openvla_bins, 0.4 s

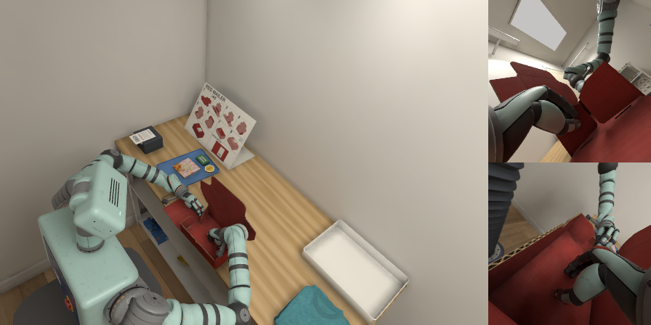R -125 344 1338, -11 70 71, -68 -57 46, 30, tips 13 18 104, 18 60 105, 3 61 105. L -198 228 1400, 53 84 12, -55 24 80, 5, tips 12 -31 105, 17 -48 105, 3 -48 105. Base. Camera 2012, 11 -70 -70

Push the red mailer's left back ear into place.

128 128 128 128 128 128 100 128 128 128 127 129 128 128 128 128 109 115 129 128 128 128 15 128 128 128 128 128 128 128 128 128 128 128 128
